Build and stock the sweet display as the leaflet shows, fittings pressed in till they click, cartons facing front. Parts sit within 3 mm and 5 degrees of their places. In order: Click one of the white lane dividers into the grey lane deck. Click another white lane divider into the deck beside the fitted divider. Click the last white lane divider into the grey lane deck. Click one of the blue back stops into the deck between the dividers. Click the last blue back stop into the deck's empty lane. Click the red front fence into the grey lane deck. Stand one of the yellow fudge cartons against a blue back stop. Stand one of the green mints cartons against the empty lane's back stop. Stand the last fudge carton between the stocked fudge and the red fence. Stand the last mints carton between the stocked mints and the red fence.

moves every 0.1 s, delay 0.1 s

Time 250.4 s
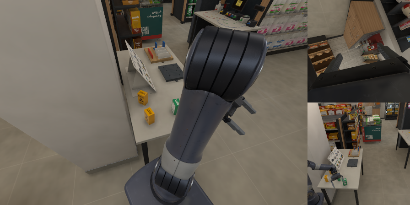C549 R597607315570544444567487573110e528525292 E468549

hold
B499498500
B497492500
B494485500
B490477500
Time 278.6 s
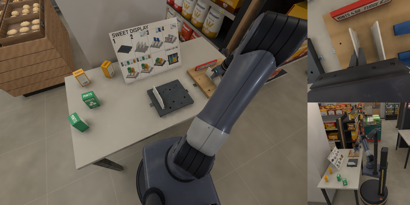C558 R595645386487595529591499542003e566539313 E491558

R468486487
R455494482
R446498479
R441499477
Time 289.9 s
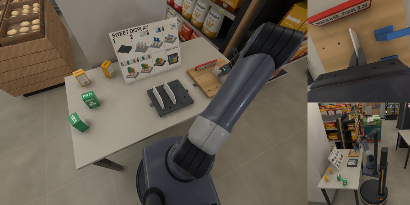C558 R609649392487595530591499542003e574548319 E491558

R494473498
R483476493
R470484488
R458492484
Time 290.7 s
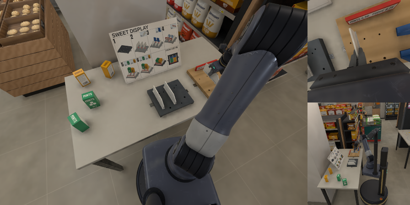C558 R585638384488595530591498541003e559533307 E491558

R444499478
R444502479
R445506479
R451512481
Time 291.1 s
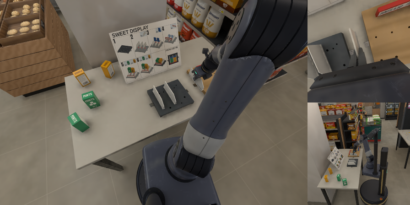C558 R560639374487594530591499541003e547526299 E491558

R460516484
R475513490
R487507494
hold
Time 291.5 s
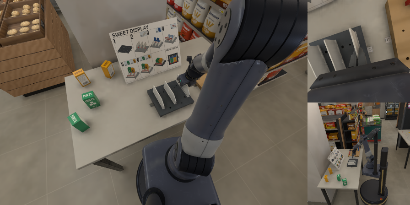C558 R543645368487594530591499541003e541525297 E491558

hold
hold
R500499500
hold
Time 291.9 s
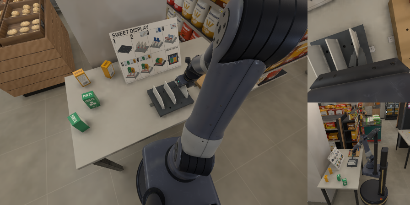C558 R542645367487594530591500541003e541525297 E491558

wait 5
R501500500
hold
hold
hold
R501502499
R502503499499499500500
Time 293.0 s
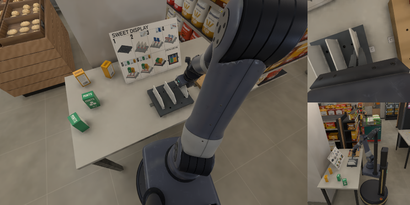C558 R542645368487594530591499541003e541525297 E491558

R501504499
R501504500
R500506499
R500506499
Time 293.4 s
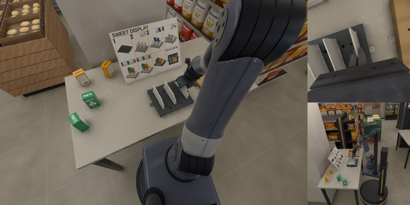C558 R543647367487595529591500542003e541526299 E491558

R500507500
R501509500
R501509500
R501510499
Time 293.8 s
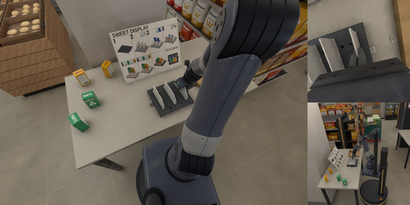C558 R542650368486595529591500542003e542527302 E491558

R501513499
R501516499
R501517499
R501516499
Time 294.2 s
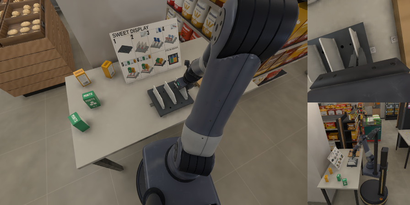C558 R543650368487595530591500542003e542527303 E491558

R501510499
R501504499
R501500499
R502498499
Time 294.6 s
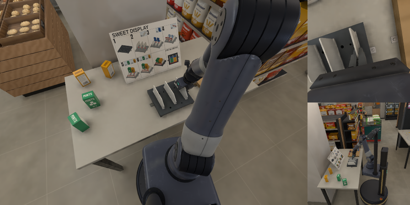C558 R542650367486594530591500542003e542527301 E491558

R502497500
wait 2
R502499500500500500520
R502500500
R501501499
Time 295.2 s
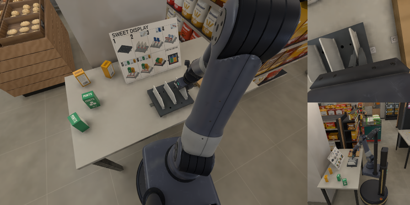C558 R543650368486594530591500542008e542527301 E491558

hold
R500497499
R500491500
R500478500
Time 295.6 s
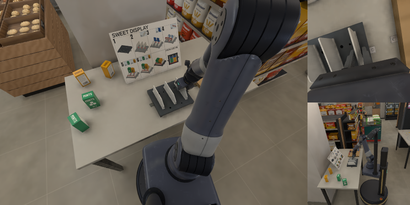C558 R543650367486595530591500542023e542527301 E491558

R502466500500500500540
R510459501500500500540
R521459503499500500540
R536470504
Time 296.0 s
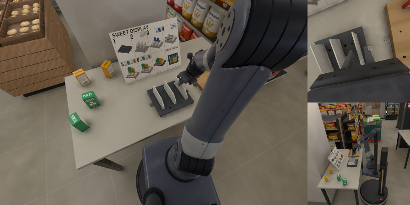C558 R544637368486594530591500542037e540523291 E491558

R550482506
R559493507
R562498508500501499500
R564501508
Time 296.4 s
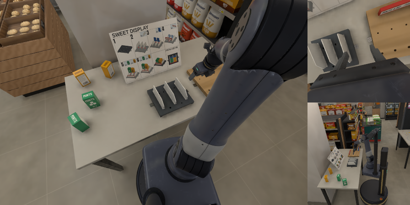C558 R564628370486595529590500543068e545523290 E491558

R563501507
R562501507
R562500507
R562500507
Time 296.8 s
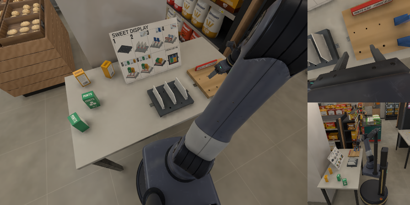C558 R591628373487595529591500542068e558528298 E491558

R562500507
R562500508
R561500507
R555500506
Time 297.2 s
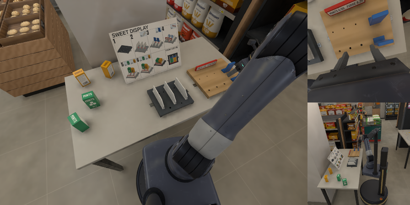C558 R618628377487595529591500542068e572537305 E491558

R544500505
R528500504
R514499502
R504499501
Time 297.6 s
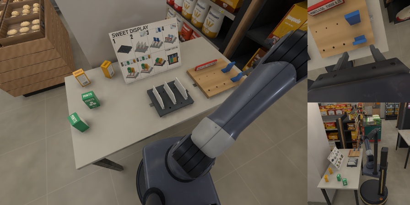C558 R637628379487595529591500542068e584547309 E491558

hold
hold
R499499499
hold
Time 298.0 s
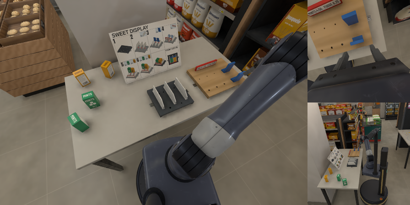C558 R639628379487595529591499542068e585548310 E491558

hold
hold
hold
R498499499
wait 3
R499501501
